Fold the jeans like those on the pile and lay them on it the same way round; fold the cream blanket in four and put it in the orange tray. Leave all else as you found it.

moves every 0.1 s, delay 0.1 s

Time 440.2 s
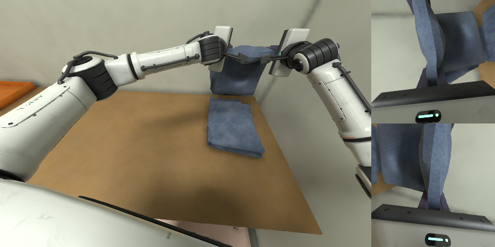C548 R592548394512526596503404526016e607564265 L554548400547526584491596475015e451538317 E515548

R512500518 L512500517503500499500
R511500517502499499500 L511500516
R510500515502499499500 L510500514502500499500
R508500511 L508499511
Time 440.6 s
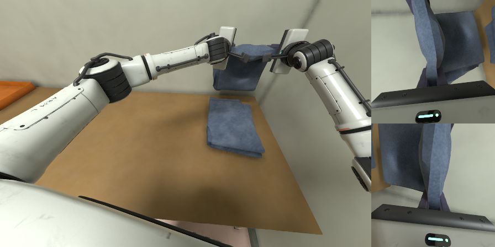C548 R598549403512524596503403524016e604560269 L559549408547523585491597478015e462539315 E515548

R505499507502500500500 L506499508502499499500
R502498503
hold
R500498499
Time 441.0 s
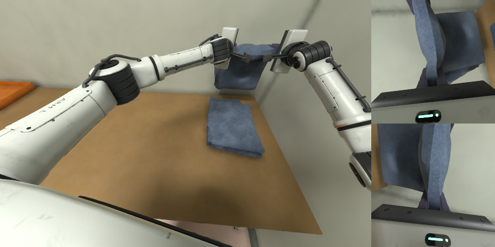C548 R600549405512523597503403523016e603559270 L561549411546522586492597479015e465539315 E515548

hold
hold
hold
R499498499
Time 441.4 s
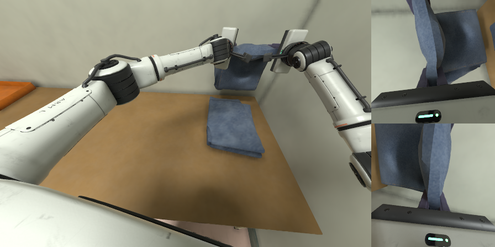C548 R600549405512523597503403523016e603559270 L561549411546522586492597479015e465539315 E515548

R499498498
R499498498
hold
hold
